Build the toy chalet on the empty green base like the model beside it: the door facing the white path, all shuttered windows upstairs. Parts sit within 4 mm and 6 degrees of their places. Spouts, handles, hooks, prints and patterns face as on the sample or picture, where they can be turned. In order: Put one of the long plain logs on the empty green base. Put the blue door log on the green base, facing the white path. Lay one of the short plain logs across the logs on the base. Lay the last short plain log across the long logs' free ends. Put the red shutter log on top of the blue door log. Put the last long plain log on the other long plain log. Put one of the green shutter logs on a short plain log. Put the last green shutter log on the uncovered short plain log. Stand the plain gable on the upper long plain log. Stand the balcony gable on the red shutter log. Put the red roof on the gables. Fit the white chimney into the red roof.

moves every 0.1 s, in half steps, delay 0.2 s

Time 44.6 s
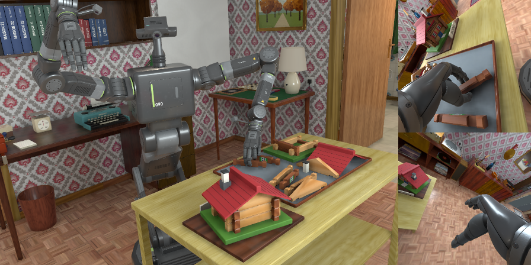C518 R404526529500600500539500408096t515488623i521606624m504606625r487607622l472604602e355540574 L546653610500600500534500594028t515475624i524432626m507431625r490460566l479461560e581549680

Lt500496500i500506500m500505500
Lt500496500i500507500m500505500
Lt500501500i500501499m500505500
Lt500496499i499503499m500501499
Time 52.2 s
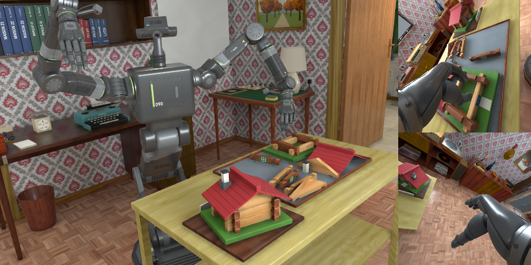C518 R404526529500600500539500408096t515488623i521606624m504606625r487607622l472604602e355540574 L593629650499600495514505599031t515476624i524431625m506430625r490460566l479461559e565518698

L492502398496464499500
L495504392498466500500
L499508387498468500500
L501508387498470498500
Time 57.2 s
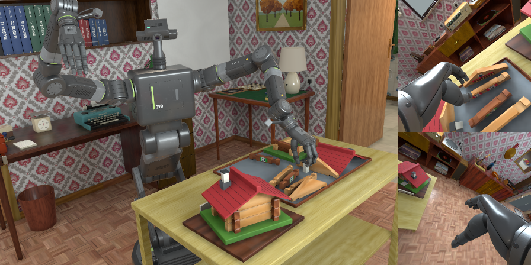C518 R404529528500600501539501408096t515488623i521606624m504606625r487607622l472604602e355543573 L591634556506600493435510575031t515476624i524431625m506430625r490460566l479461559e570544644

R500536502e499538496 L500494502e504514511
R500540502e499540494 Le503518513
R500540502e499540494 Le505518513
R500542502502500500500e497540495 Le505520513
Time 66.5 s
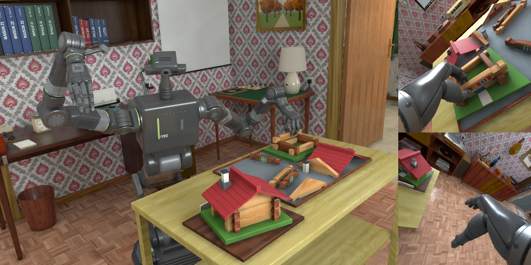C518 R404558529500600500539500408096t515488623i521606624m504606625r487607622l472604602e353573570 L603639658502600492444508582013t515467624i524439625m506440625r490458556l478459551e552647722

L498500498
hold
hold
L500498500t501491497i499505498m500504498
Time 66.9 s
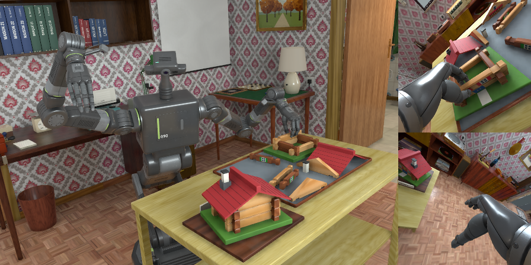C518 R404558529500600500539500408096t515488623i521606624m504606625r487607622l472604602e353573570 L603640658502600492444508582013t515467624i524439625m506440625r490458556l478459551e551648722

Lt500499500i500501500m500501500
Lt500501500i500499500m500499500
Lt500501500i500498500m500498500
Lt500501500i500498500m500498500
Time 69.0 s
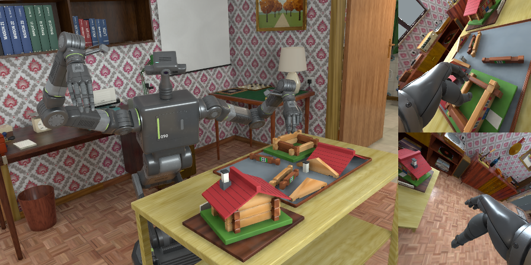C518 R404558529500600500539500408096t515488623i521606624m504606625r487607622l472604602e353573570 L597629640498600494499506600030t515476625i523431625m506431626r490460566l478461560e568634715

L485496458500540498500
L483498457500540498500
L483498457500540500500
L485498456500540500500
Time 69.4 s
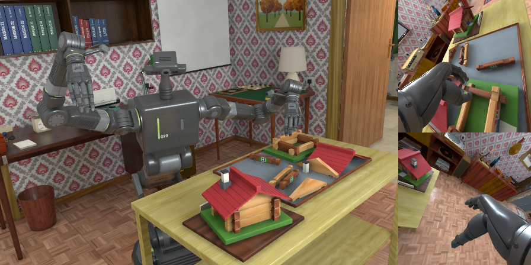C518 R404558529500600500539500408096t515488623i521606624m504606625r487607622l472604602e353573570 L594628631497600495527505596030t515476625i523431625m506431626r490460566l478461560e573626711

L485498458500538500500
L485498458500538498500
L483498457500538498500
L483498457500540500500
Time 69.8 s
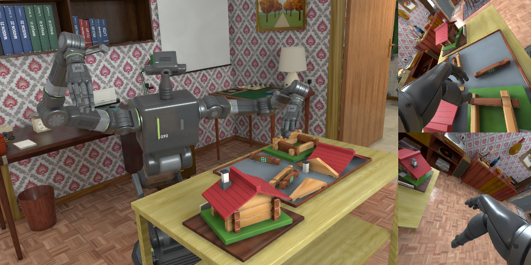C518 R404558529500600500539500408096t515488623i521606624m504606625r487607622l472604602e353573570 L590629622496600497553504584030t515476625i523431625m506431626r490460566l478461560e579616706

L483498459500540500500
L484498460500538498500
L485498458500540498500
L485498458498540500500e508438438
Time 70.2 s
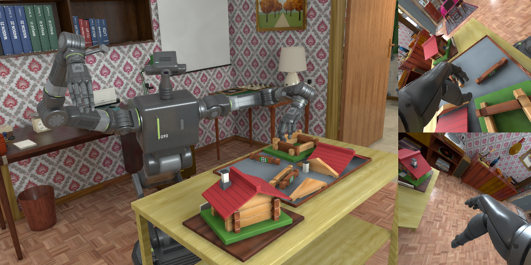C518 R404558529500600500539501408096t515488623i521606624m504606625r487607622l472604602e353573570 L587629613496600499575503566030t515476625i523431625m506431626r490460566l478461560e583600698

L483500457498540500500e505450433
L483500459500538500500e504462429
L483500459500538498500e500464426
L483502459498540498500
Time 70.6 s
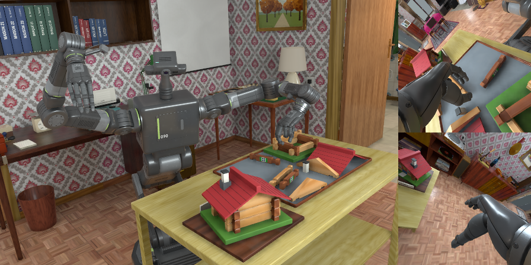C518 R404559529500600500539501408096t515488623i521606624m504606625r487607622l472604602e353573570 L584629604497600500591503542030t515476625i523431625m506431626r490460566l478461560e585586685

L484504460498540498500
L484504460500540500500
L484506460500540500500
L484508460498540498500
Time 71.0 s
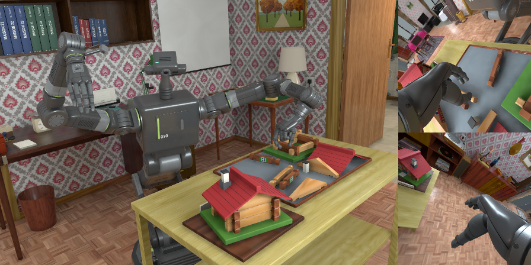C518 R404559529500600500539501408096t515488623i521606624m504606625r487607622l472604602e353573570 L581630596498600500598502518030t515476625i523431625m506431626r490460566l478461560e584580669

L483508459498540498500
L483510459500538498500
L485514458500540500500
L485516458498540500500
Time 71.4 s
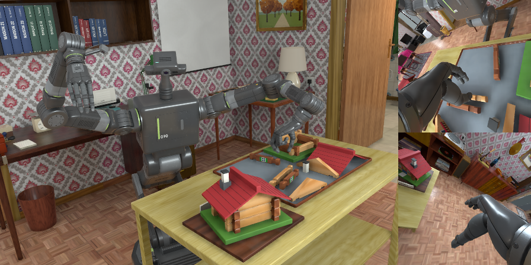C518 R404559529500600500539501408096t515488623i521606624m504606625r487607622l472604602e353573570 L578632586499600501599501485030t515476625i523431625m506431626r490460566l478461560e581577653

L484520460498538498500
L484524462498538498500
L487530466500536498500
L488532471500530500500
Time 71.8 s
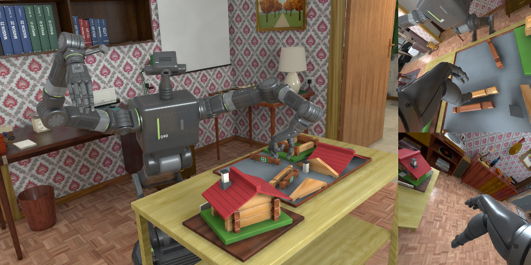C518 R404559528500600500539501408096t515488623i521606624m504606625r487607622l472604602e353573570 L575636577500600501591501458030t515476625i523431625m506431626r490460566l478461560e576579637

L492532480498520500500
L496528489498512500500
L498518498
hold
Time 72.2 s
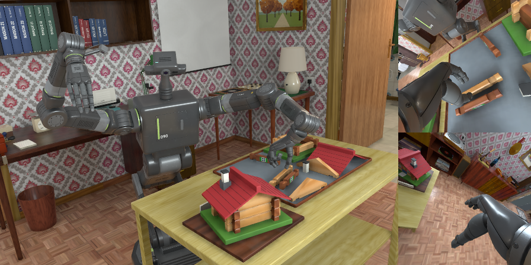C518 R404559528500600501539501408096t515488623i521606624m504606625r487607622l472604602e353573570 L572643571500600500581500441030t515476625i523431625m506431626r490460566l478461560e571583626

hold
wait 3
L501496504
hold
hold
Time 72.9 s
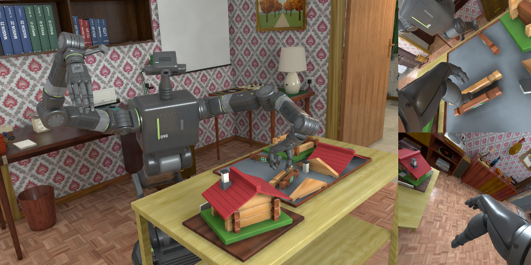C518 R404559528500600500539501408096t515488623i521606624m504606625r487607622l472604602e353573570 L572645571500600500580500440030t515476625i523431625m506431626r490460566l478461560e571584625

hold
L499508504t500498500i500502500m500501500
L499516506t500493499m500503499
L499520504t500497500m500503500
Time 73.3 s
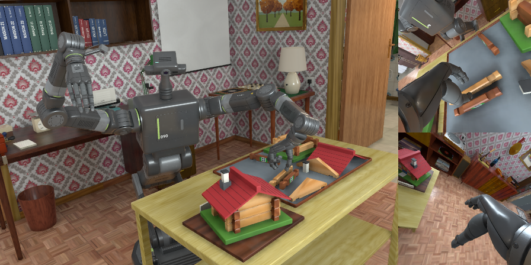C518 R404559528500600501539501408096t515488623i521606624m504606625r487607622l472604602e353573570 L572645571500600500580500440030t515476625i523431625m506431626r490460566l478461560e571584625

L500516502t500496499i500502499m500502499
L500514502t501492498i500505499m500504499r500500498l501500498
L499512504t500499500i501500500m500501500r500500501l501500500
L497510505497498495500t500496499i500501500m500502500r500500499l500500499
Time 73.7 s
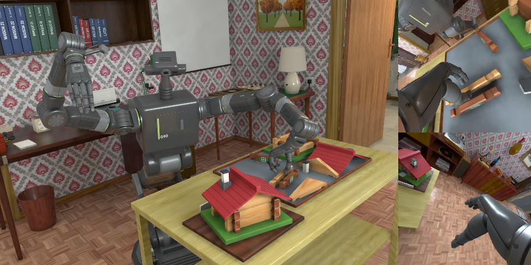C518 R404559528500600501539501408096t515488623i521606624m504606625r487607622l472604602e353573570 L572649571500600500580500440022t515471624i523434625m506434625r490460566l478461560e571586625

L495510505494498490500t499505501i500499501m500499501r500500501l500500501
L495512505492500488500t499506501
L497514505492502490500
L499506504493500494500
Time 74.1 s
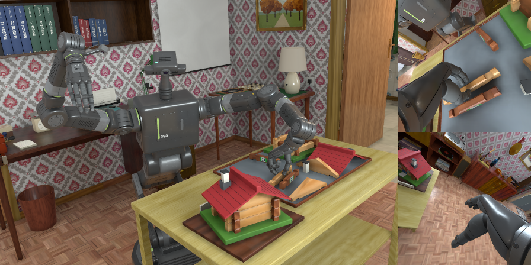C518 R404559529500600500539501408096t515488623i521606624m504606625r487607622l472604602e353573570 L572650572503600498581496441017t515467623i524435625m506435625r490460565l479461559e572585627

L500498502t501500500
hold
hold
Lt500497500i500504500m500503500
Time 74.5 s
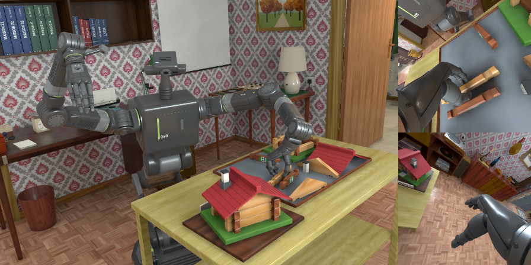C518 R404559528500600501539501408096t515488623i521606624m504606625r487607622l472604602e353573570 L572652572508599494580490441023t515473624i524434626m506435625r490460566l479461560e574584630

Lt500495500i500506500m500505500
Li500506500m500505500
Lt500496500i500506500m500505500
Lt500497499i500502499m500501499
Lt501491497i499504498m500503498r500500498l500500499
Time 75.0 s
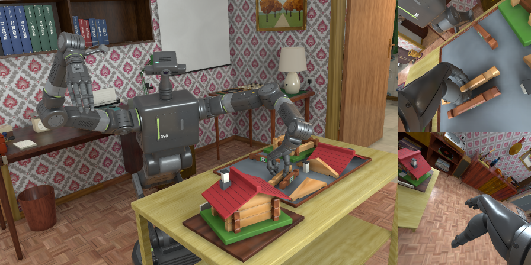C518 R404559528500600501539501408096t515488623i521606624m504606625r487607622l472604602e353573570 L572652572508600494580490441016t515470624i524439626m506438626r490460566l479461560e574584630

Lt501485495i499506497m500505497r500500497l501500497
Lt501484495i498508497m500507497r500500497
L500496502r500500497l501499497
L500484502r500500497
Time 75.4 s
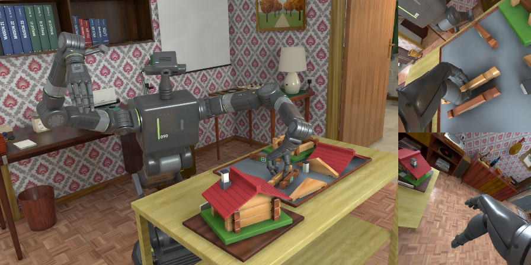C518 R404559528500600501539501408096t515488623i521606624m504606625r487607622l472604602e353573570 L572652572508600494580490441014t515468624i524440625m506439625r490460564l479461558e574584630

L500466502t502486496r500500497l500500498
L500444502m499508497r500500497l500500498
L501424504
L503406505500496500500m499507497r500499497l500499498
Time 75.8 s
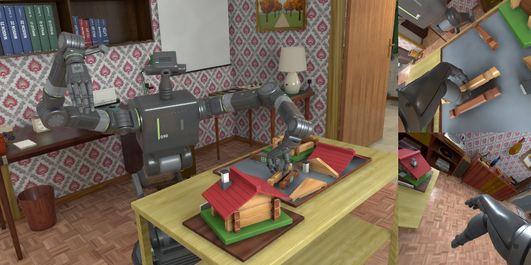C518 R404559528500600501539501408096t515488623i521606624m504606625r487607622l472604602e353573570 L572649572508600494580490441013t515468624i523440625m507439625r490460561l479460555e574582630

L504404509500490500500
L510426519500478500500
L516454528502468500500r500499499l500499499
L521476533502462500500
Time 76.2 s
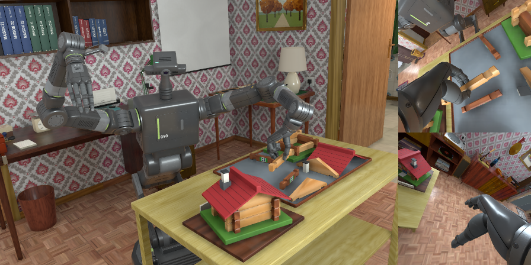C518 R404559529500600501539501408096t515488623i521606624m504606625r487607622l472604602e353573570 L572634572508599494581490442013t515468624i523440625m506440625r490459558l479460553e573575632

L522486532500460500500
L520492531500460500500r499499499l500499499
L520496531500460500500
L519496533500460500500e514494554
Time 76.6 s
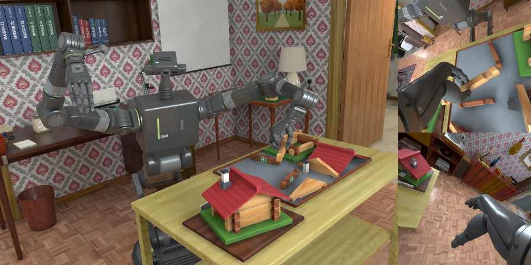C518 R404559528500600501539501408096t515488623i521606624m504606625r487607622l472604602e353573570 L576625578509600497594490466013t515468624i523440625m506440625r490458557l478459552e576573642

L519498533500462500500e513496552
L520498531500462500500
L520500531500462500500
L520496531500460500500
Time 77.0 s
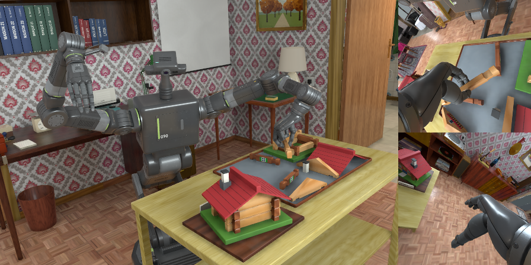C518 R404558529500600500539501408096t515488623i521606624m504606625r487607622l472604602e353573570 L580625585510600500599490494013t515468624i523440625m506440625r490458556l478458551e580572653

L519496533500460500500
L520496531498462500500
L520498531500462500500
L520498531500460500500
